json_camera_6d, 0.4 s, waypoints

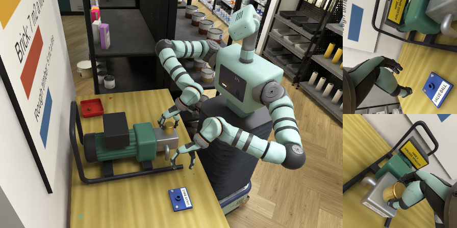R -11 58 1172, -5 75 66, -99 7 -15, 42, tips 15 12 104, 21 66 105, 6 66 105. L 45 206 1001, -11 95 29, 99 7 16, 49, tips 12 -8 104, 20 -70 105, 5 -70 105. Base. Camera 963, 7 -77 -63
{"right": {"position": [-0.011, 0.058, 1.172], "rotation": [0.160, 0.656, -0.738, -0.986, 0.071, -0.151], "gripper": 0.042, "thumb": [0.015, 0.012, 0.104], "index": [0.021, 0.066, 0.105], "middle": [0.006, 0.066, 0.105]}, "left": {"position": [0.045, 0.206, 1.001], "rotation": [-0.128, -0.307, 0.943, 0.985, 0.071, 0.157], "gripper": 0.049, "thumb": [0.012, -0.008, 0.104], "index": [0.020, -0.070, 0.105], "middle": [0.005, -0.070, 0.105]}, "base": [0.000, 0.000, 0.000]}

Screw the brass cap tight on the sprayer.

{"right": {"position": [-0.011, 0.058, 1.173], "rotation": [0.723, 0.497, -0.480, -0.688, 0.451, -0.569], "gripper": 0.050, "thumb": [0.013, 0.008, 0.105], "index": [0.020, 0.070, 0.105], "middle": [0.006, 0.070, 0.105]}, "left": {"position": [0.044, 0.206, 1.001], "rotation": [-0.128, -0.306, 0.943, 0.985, 0.070, 0.157], "gripper": 0.049, "thumb": [0.012, -0.009, 0.104], "index": [0.020, -0.070, 0.105], "middle": [0.005, -0.070, 0.105]}, "base": [0.000, 0.000, 0.000]}
